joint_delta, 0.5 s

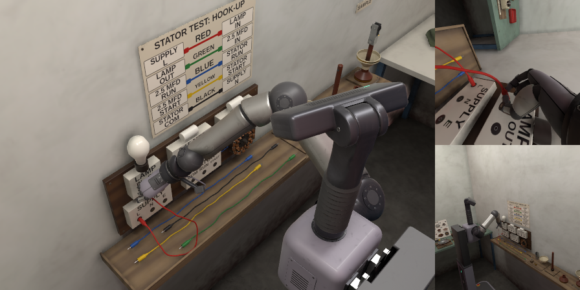R joints 131 4 37 97 50 3 -137, 549 109 218, 58 -3 -82, 5 100 0, 2, tips 11 29 90, 15 48 92, 6 38 53, -9 37 47. Torso joints 823. Base. Camera -167 515 1181, 52 -50 -70, -70 -71 -1

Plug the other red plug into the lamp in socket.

R500509510514494514500498t503511494i502489493m500499501r500500500 B500500500
